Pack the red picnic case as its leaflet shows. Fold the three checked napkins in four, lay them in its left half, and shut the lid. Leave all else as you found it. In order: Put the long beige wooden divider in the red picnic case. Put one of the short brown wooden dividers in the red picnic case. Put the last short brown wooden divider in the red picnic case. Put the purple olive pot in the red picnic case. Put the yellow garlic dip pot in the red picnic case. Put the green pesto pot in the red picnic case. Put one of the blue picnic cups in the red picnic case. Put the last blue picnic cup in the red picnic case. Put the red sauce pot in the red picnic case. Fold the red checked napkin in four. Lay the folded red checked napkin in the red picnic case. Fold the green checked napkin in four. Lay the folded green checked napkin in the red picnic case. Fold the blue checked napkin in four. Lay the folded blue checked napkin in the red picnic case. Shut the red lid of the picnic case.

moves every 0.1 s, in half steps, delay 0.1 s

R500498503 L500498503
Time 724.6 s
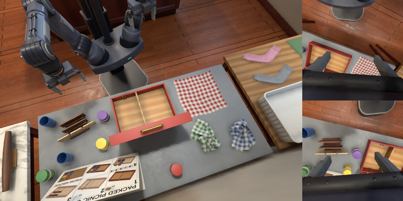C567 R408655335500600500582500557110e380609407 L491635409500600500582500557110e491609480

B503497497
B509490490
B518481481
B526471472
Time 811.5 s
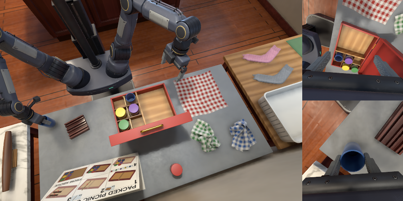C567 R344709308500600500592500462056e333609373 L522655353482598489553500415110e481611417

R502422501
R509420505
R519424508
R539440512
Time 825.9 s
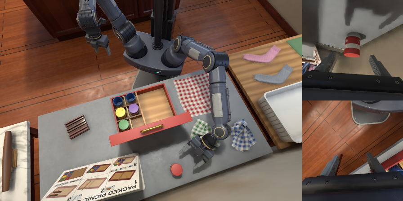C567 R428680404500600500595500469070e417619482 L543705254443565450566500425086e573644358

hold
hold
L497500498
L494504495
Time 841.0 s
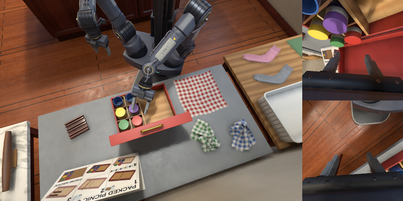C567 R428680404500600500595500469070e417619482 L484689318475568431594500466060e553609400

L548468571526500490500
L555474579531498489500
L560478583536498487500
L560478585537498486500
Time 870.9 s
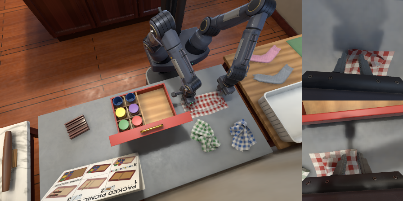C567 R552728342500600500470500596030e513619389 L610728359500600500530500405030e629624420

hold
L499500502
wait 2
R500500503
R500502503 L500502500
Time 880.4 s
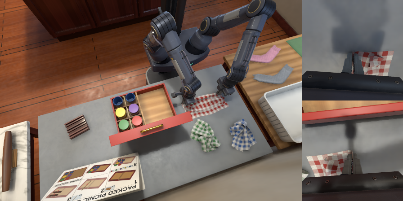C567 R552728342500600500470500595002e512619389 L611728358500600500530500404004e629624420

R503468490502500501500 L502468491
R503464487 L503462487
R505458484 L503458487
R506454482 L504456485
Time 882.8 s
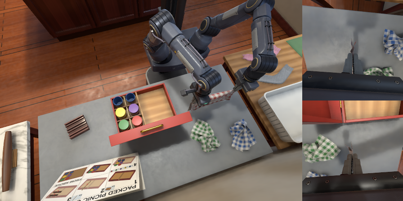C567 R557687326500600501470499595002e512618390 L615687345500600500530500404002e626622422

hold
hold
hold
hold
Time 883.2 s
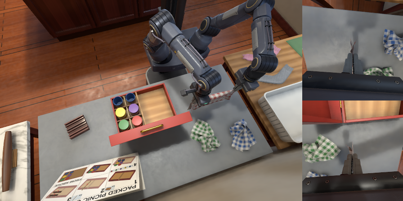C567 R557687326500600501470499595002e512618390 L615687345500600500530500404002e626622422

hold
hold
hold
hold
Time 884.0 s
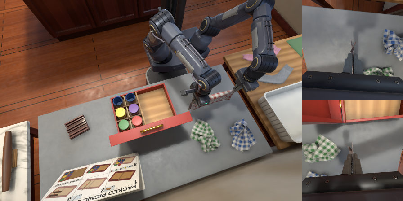C567 R557687326500600501470499595002e512618390 L615687345500600500530500404002e626622422

R498510503 L499510504
R498516503496500499500 L501518506496500499500
R498524506494500498500 L499524507494500498500
R497528510492500497500 L497528510492500497500
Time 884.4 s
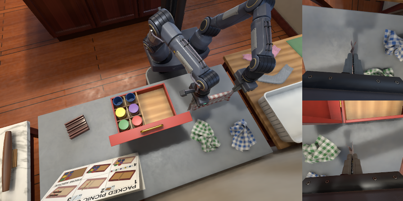C567 R556691327501600498470502595002e511618391 L615691345501600498530498404002e627621423

R494530513490500497500 L496530515491500498500
R494530518490500497500 L495528519490500497500
R494526523490500497500 L494524521490500497500
R493524525490500497500 L491522524488500496500
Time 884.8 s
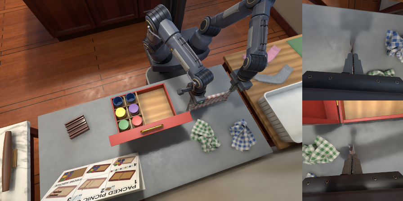C567 R555697330503599491470510595002e507615395 L614697349503600491529491405002e627619428

R492522527488500496500 L492522527488500496500
R491522528488500496500 L492522529490500497500
R491522528490500497500 L492522529488500499500
R492522529490500497500 L492524529487500497500
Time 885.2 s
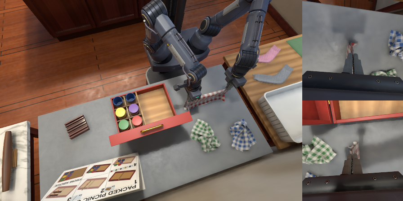C567 R553702336506598482471519594002e503612401 L612702354505598483529482406002e628616435

R492524529488500496500 L491524531488500496500
R489524530488500496500 L489522530490500497500
R491524528490500497500 L491522528490500497500
R491524528490500497500 L492524529488500496500
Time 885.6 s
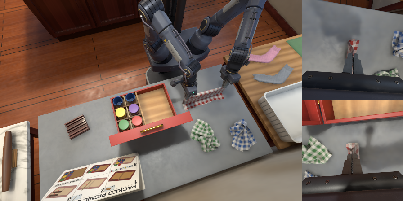C567 R551708342509596474471527592002e500611405 L610708360508596474529473408002e627613441

R492524529490500497500 L491526528488500496500
R492524529487500497500 L491526528490500497500
R491526528487500497500 L491526528490500497500
R492526527488500496500 L492524527488500496500
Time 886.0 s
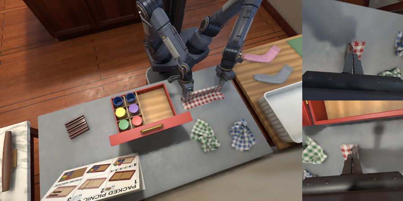C567 R550714348511593466472536589002e499609409 L608714366510594467528465411002e626612444

R492526527490500497500e514494518 L493524528488500496500
R492524527490500497500 L492524527490500497500
R492522527490500497500 L492522527490500497500
R493522525490500497500 L492522527490500497500
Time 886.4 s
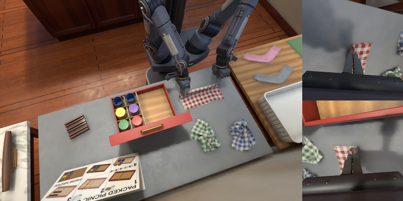C567 R548719353513590459473543586002e502608413 L607719372513590459527457414002e623611445

R493522525490500497500 L493520525490500497500
R493520525491500498500 L491520524491500498500
R493520522491500498500 L493518522491500498500
R494524521 L494516521492500497500
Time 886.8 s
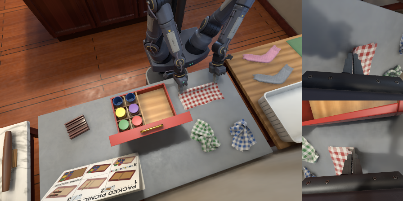C567 R547724358515587453474550583002e513607420 L605724376515587453526451417002e620610445

R495514519494502498500e632518581 L496512518494500498500
R494504513494502498500e615524577 L497508513496500499500
R497498508494500498500e573522552 L497506510
Re531512519
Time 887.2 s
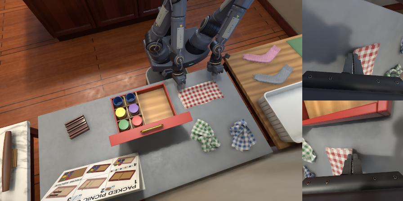C567 R546726361516585450475553581002e534611433 L604726379515585450525448419002e619610444

hold
hold
hold
R499498502500500500518 L499498502498500499518
hold
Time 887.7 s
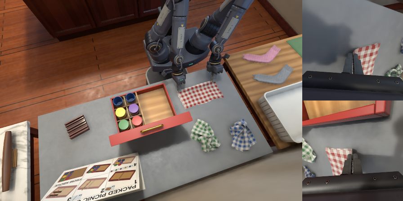C567 R546727361516585450475553581002e535612434 L604726379515585450525448418002e619610444

hold
hold
hold
hold
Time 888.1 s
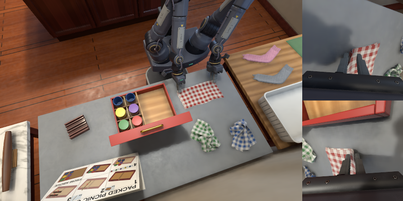C567 R546726361516585450475553581020e535611434 L604726379516585450525447419020e619610443

hold
R500496503 L499496504
R499492504 L498492506
R497488510 L497486508
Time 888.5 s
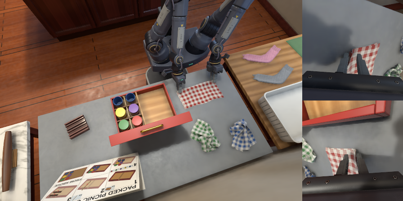C567 R546726361516585450475553581020e532610434 L604726380516585450525447419020e619610445

R494484513 L497482510
R497478513503502500500e374474457 L499474514503498502500
R499472507506506499536e356482443 L501468511508496503540
R502468504508512499500e381494454 L507460508511492506540
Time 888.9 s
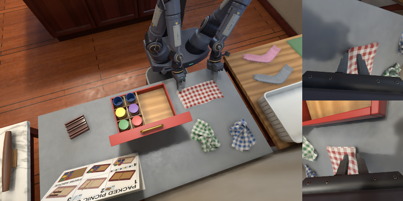C567 R545722363516586451476552582020e509606426 L604721382515586451526449418020e621609452

R507468501513516500500e427502470 L512458504517490508540
R512466497520520498500e456504478 L519452502524488511540
R516468492524522499500e481504482 L521450499527488514540
R519466492525524497500 L524444499528488517540
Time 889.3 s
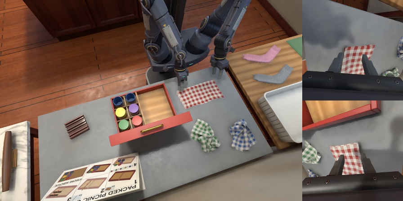C567 R547715362511591459487542590055e498607421 L607712382513593465536463414061e625609460

R521466493525526497500 L530440501528488517531
R521466493525526497500 L536436503524490519500
R521470493524526499500 L546434503520490520500
R521474496520528498500 L553432504515492520500
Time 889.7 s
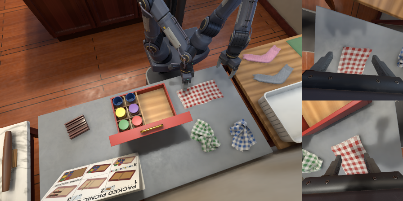C567 R552708360506597475506524597056e500607417 L614699382501599483547485413099e627610463

R522478497515530497500 L558430505512492520500
R524484499510532497500 L555436505509494517500
R525490497507534498500 L546446503509496515500
R524494499507534498500 L532462502507496511500
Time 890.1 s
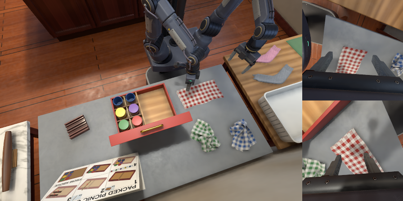C567 R557704360503599484528514595056e506608416 L626685383488599492552499415099e628610464

R524494499507536498500 L520474503505498507500
R526494500504536498500 L508488503
R526494500504534498500
R526494500504534498500
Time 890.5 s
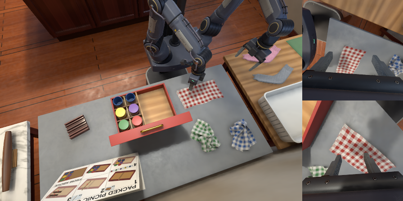C567 R563703359501599488553510584056e513608415 L630680383483598494553504415099e628610463

R526494500507534498500
R526494500507536498500
R526492500504536498500
R526492500504534498500
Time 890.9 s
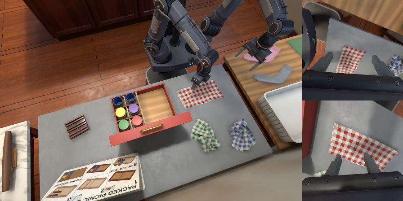C567 R569702359499600493573505568056e520610414 L630680383484598494553504415099e628610463

R526494500507534498500e536508500
R526494500507534498500
R526494500504534498500
R523494500504530498500 L499498502
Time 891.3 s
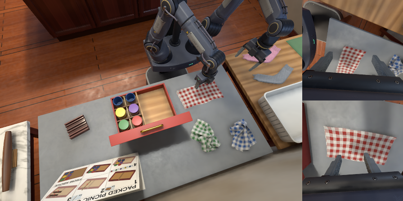C567 R575701359499600497588502547056e527611414 L630680383484599494553504415099e628610463

R520494500504524498500
R513496500503518500500
R507498501501512498500
R503498502501506498500
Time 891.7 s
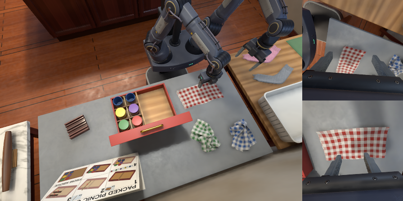C567 R578700358499600500595501531056e530613413 L630680383484599494553504415099e628610463

R499498502500502500500
hold
hold
R499506502
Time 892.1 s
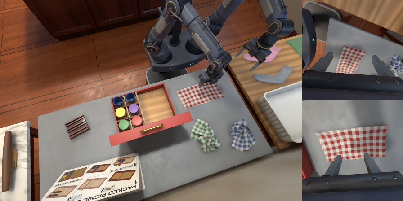C567 R579700358500600500596500530056e530613413 L630680383484598494553504415099e628610463

R500514500500500500486
R500526500
R500536500
R501546498498498499500
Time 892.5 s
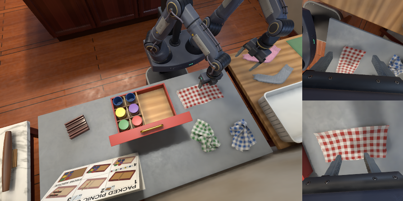C567 R579704358499600500596501530044e532614412 L630680383484598494553504415099e628610463

R502552497
R501556498501498498500
R501552498
R501546498
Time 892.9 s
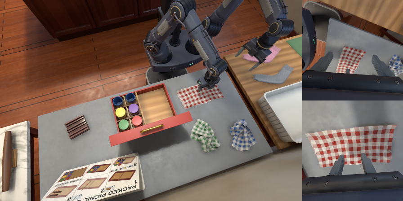C567 R580716358500600500595500531042e537617408 L630680383484598494553504415099e628610463

R502540501
R499534502
R497528500
R497522500
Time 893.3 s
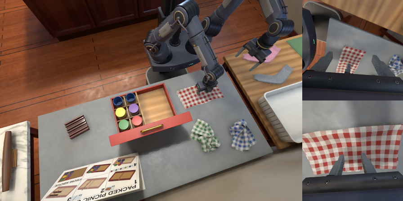C567 R580725357500600500595500531042e540619406 L630680383484598494553504415099e628610463

R499520502
R499514502
R499508502
hold
